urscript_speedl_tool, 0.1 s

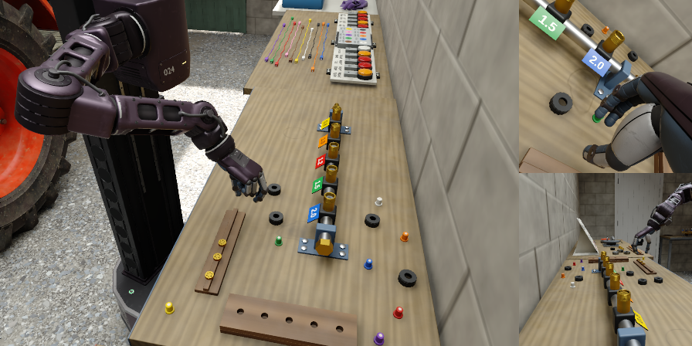R -23 552 664, 0 100 1, 95 0 -31, 30, tips 12 18 105, 20 60 106, 5 60 106, -8 33 55, -18 33 50. Base. Camera 1495, 0 60 80, 100 0 0

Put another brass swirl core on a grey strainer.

speedl(in_tool([-0.190, -0.074, 0.057, 0.00, 0.00, 0.00]), a=5)
rq_move(161)
set_thumb([0.000, 0.000, 0.000])
set_index([0.000, 0.000, 0.000])
set_middle([0.000, 0.000, 0.000])
set_ring([0.000, 0.000, 0.000])
set_little([0.000, 0.000, 0.000])
set_base([0.000, 0.000, 0.00])
